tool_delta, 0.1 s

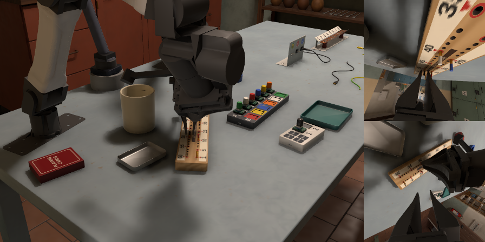R 24 324 660, 38 78 50, 12 -57 81, 26. L 17 404 735, -2 71 -70, 100 0 -2, 13. Camera 441, 0 46 89, 100 0 0

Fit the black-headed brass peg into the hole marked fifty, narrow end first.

R501500500500501497522 L498500498500500500505
